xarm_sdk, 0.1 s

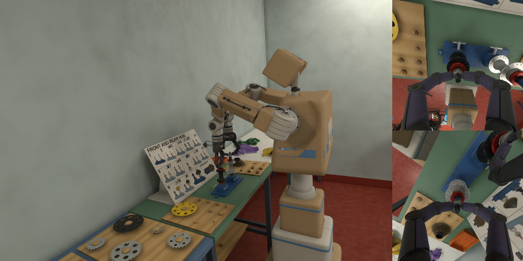R 403 -56 971, 0 0 -100, 83 56 0, 13, tips 0 -16 130, 0 14 131. L 405 74 950, 0 -1 -100, 16 -99 1, 15, tips 0 16 129, 0 -15 131. Base. Camera -198 1174 1426, 54 -81 -20, -84 -53 -11
right.set_servo_cartesian([403.0, -55.9, 971.0, -179.9, 0.0, 123.8])
right.set_gripper_position(87)
right.move_thumb(0.0, -15.5, 129.7)
right.move_index(0.0, 13.9, 130.8)
left.set_servo_cartesian([404.6, 73.7, 950.2, 179.6, 0.2, 9.1])
left.set_gripper_position(101)
left.move_thumb(0.0, 16.4, 129.4)
left.move_index(0.0, -15.1, 130.9)
base.move(0.0, 0.0, 0.0)

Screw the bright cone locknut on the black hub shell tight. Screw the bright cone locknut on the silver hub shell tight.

right.set_servo_cartesian([403.6, -56.9, 970.6, -179.8, -0.1, 118.8])
right.set_gripper_position(143)
right.move_thumb(0.0, -20.5, 129.7)
right.move_index(0.0, 18.9, 130.8)
left.set_servo_cartesian([404.0, 72.5, 949.8, 179.6, 0.2, 4.1])
left.set_gripper_position(157)
left.move_thumb(0.0, 21.4, 129.4)
left.move_index(0.0, -20.1, 130.9)
